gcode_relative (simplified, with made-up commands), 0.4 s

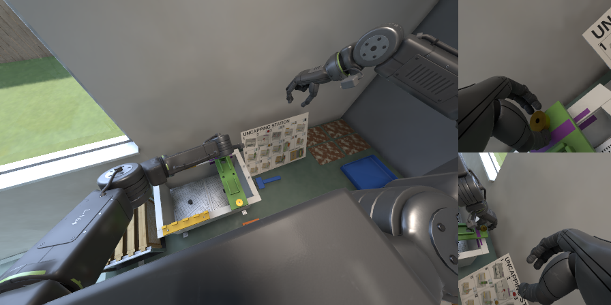R 423 -361 546, 0 0 -100, 82 58 0, 27, tips 12 19 104, 20 59 105, 5 59 105, -8 34 56, -18 33 50. L 511 -116 259, 0 0 -100, -100 0 0, 31, tips 13 -19 104, 20 -61 105, 5 -64 105, -9 -34 55, -18 -33 49. Base. Head -19 57. Camera 120 -26 866, 51 -18 -84, -33 -94 0

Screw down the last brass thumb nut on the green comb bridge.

T2 G91 G1 X-0.5 Y-0.4 Z-0.1 A0.0 B0.0 C0.0 S32.3
T2 M100 (thumb) -0.1 1.7 0.6
T2 M100 (index) 0.1 0.7 0.5
T2 M100 (middle) 0.0 1.4 0.4
T2 M100 (ring) 0.0 1.0 1.1
T2 M100 (little) 0.0 0.0 1.1
